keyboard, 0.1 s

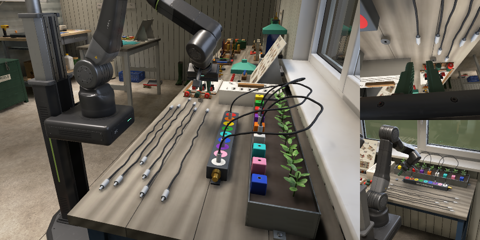R 95 293 1007, 14 78 61, -98 0 22, 19. Base. Camera 1278, 0 39 92, 100 1 0

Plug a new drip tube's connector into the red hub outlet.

> d3 f16 w7 i2 l1
